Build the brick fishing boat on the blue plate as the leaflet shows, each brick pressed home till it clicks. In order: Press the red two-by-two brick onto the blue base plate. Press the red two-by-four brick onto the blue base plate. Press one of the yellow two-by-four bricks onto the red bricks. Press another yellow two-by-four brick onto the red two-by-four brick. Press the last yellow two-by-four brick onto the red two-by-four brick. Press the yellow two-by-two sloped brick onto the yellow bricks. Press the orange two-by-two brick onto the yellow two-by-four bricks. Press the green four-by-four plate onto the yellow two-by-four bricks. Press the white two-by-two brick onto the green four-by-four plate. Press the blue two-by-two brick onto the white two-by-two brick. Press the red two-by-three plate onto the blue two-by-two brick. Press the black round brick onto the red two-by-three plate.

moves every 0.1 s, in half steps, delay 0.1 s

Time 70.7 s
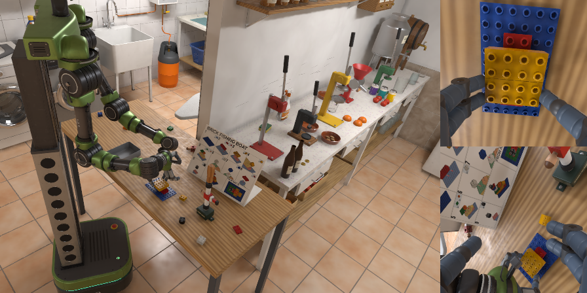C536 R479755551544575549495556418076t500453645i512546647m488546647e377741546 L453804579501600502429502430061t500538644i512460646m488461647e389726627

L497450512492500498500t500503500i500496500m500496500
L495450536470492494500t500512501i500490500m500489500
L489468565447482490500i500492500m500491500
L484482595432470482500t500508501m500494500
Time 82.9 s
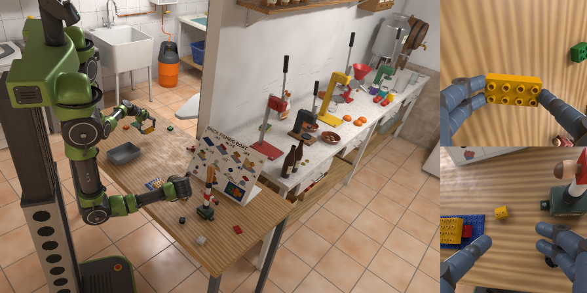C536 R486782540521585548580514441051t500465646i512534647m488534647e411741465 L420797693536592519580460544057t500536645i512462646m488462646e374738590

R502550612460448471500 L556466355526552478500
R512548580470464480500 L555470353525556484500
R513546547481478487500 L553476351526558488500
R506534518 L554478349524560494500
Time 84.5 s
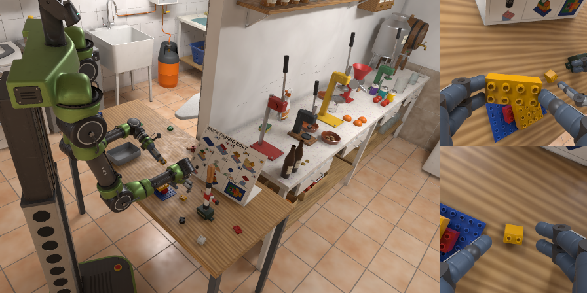C536 R486797562525591532595483474051t500465646i512534647m488534647e426738480 L453783599563577487536457417057t500536645i512462646m488462646e359739554

L505496474
hold
hold
hold
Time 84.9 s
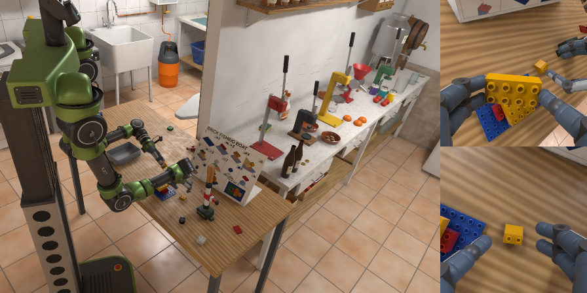C536 R486797562525591532595483474051t500465646i512534647m488534647e426738480 L455782591562577481523460411057t500536645i512462646m488462646e358739555

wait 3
R501500496
hold
hold
R499498498
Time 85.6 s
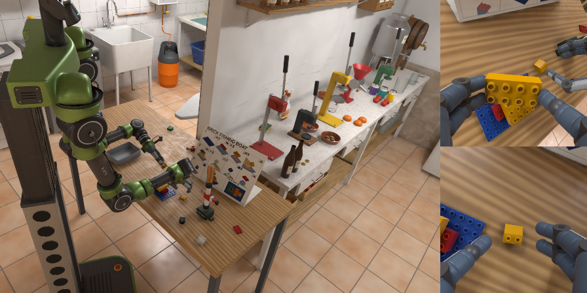C536 R486797562525591532595483474051t500465646i512534647m488534647e426738480 L455782591562576481522460411057t500536645i512462646m488462646e358739555

hold
hold
R503506503484500512500t500503500i500498500m500498500
R509516506469500525500t500515497i500489498m500489498
R512528509456500534500t500504499i500497499m500497499
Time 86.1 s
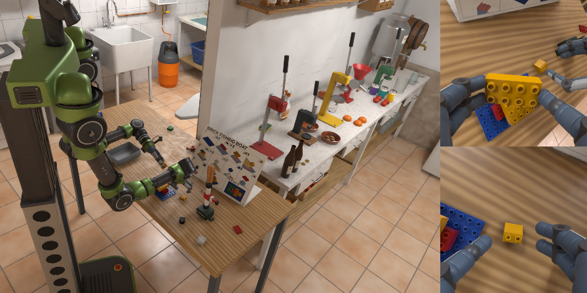C536 R486797562524592530595484474051t500466646i512534647m488534647e427738481 L455782591562576481522460411057t500536645i512462646m488462646e358739555

R513538512449500538500t500515496i500487498m500487498
R510546509457500532500t500494501i500503501m500503501
R505554503
R497548497
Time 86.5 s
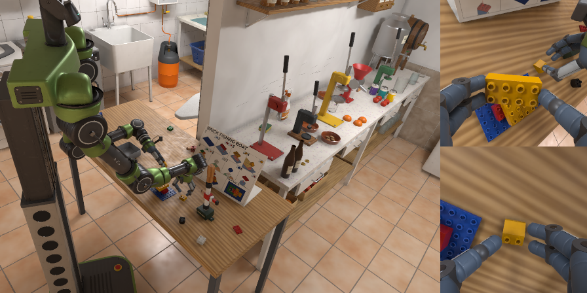C536 R489805563502600503597498476034t500475644i512526646m488526646e443728497 L456782592561577481523460411057t500536645i512462646m488462646e358739555

hold
R497510495500500500500
hold
hold
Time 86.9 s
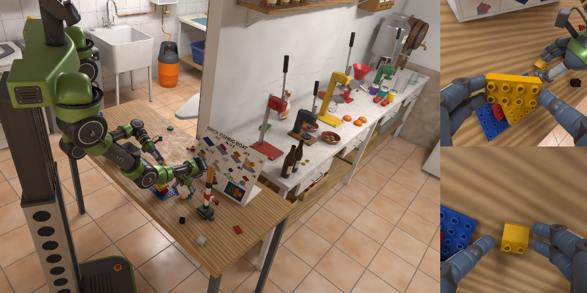C536 R488810563500600500597500476045t500469645i512530646m488530646e447724502 L455782591562576481522460411057t500536645i512462646m488462646e358739555

hold
R500500500t500504500i500495500m500495500
R500500500500502500500
R498500499t500504500
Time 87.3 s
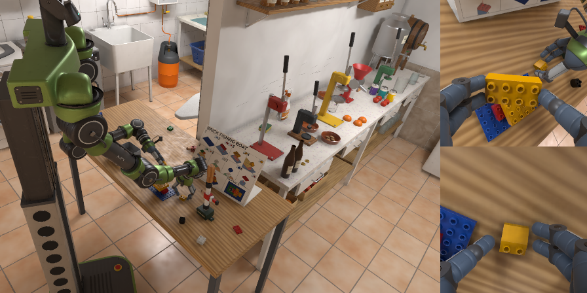C536 R489810563500600500597500476041t500470645i512528646m488528646e447724502 L455782591561577481523460411057t500536645i512462646m488462646e358739555

Rt500504500i500495500m500495500
Rt500504500i500495500m500495500
R499494498t500504500
R502472501501500498500t500504500i500495500m500495500
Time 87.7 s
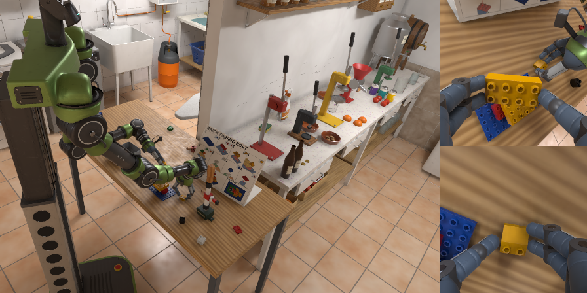C536 R488810563500600500597500476030t500475645i512522646m488522646e448724502 L455782591562576481522460411057t500536645i512462646m488462646e358739555

R506442502504500493500t500504500i500495500m500495500
R516410508512498478500t500499500m500501500
R528386513520500462500i500495500m500501500
R536366513528502447500i500495500
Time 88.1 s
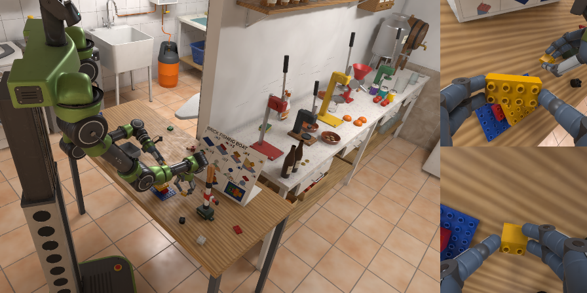C536 R491800565507600504597494476027t500476645i512518646m488522647e444727499 L455782591561576481522460411057t500536645i512462646m488462646e358739555

R538354512535506443500
R535346509539508446500i500495500
R534344505541508453500i500495500
R531342500543510462500i500495500
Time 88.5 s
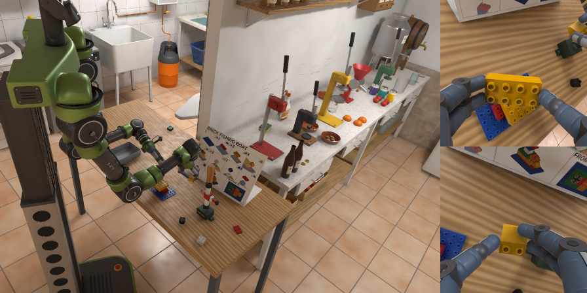C536 R498776567537590522590470469025t500475645i512512647m488522647e434734490 L455782591562576481522460411057t500536645i512462646m488462646e358739555

R529342493545510468500i500495500
R529342483548512475500i500495500
R530344473548512482500i500499500m500499500
R536348456547514485500t500513496i500492496m500489497
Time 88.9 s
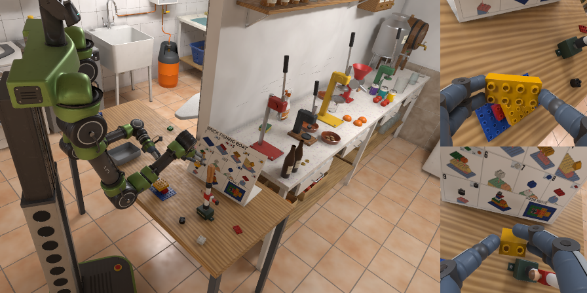C536 R503749566554574541582465455022t500475645i512507647m488522647e429737483 L455782591562576481522460411057t500536645i512462646m488462646e358739555

R541358438546516491500t500503500i500498500m500496500
R547376415543520495500t500503501m500495500
R550396395537526499500t500500502i500501502m500497501
R553422375532530502500t500503501m500496500
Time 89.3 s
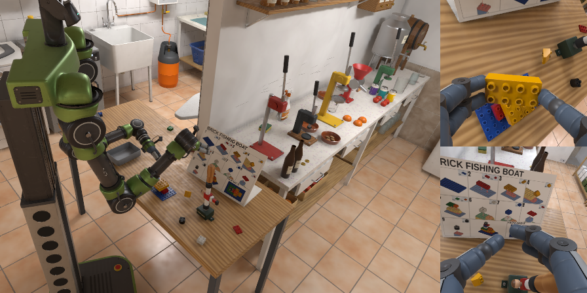C536 R511726556562559552575475439013t500480645i512504646m488516646e430738478 L455782591562576481522460411057t500536645i512462646m488462646e358739555

R550448362527532507500t500504500m500495500
R547478353524536512500t500505500m500495500
R539502349520538518500t500505500m500495500
R527528348519538523500t500505500m500495500 L498498499
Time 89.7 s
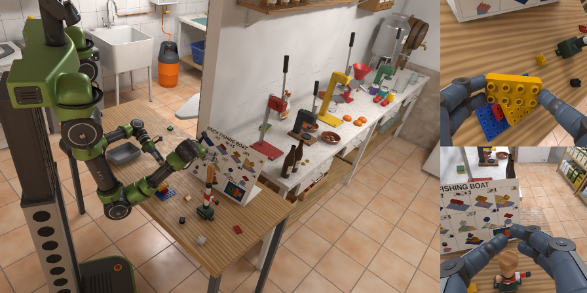C536 R520718533569554548563489423005t500485645i512504647m488511647e428739472 L455782591562576481522460411057t500536645i512462646m488462646e358739555

R515550353520540526500t500505500m500495500
R501574362521540530500t500505500m500495500
R490590373522540535500t500505500
R478604385523540537500t500503499i500498499m500498499
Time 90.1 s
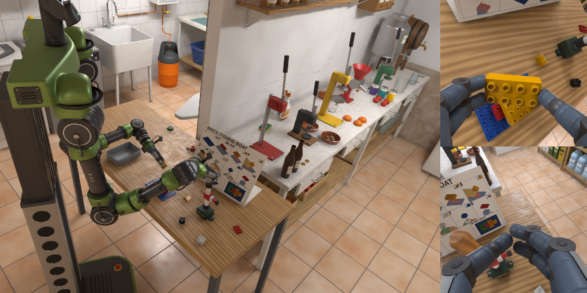C536 R522727508569560540544508411000t500491645i512504647m488505647e420740465 L455782591562576481522460411057t500536645i512462646m488462646e358739555

R472612393525540538500t500514492i500488494m500488494
R466620402525542538500t500525484i500479488m500479488
R463624406525544538500t500527482i500478487m500477487
R462626409526544536500t500519489i500484491m500484492
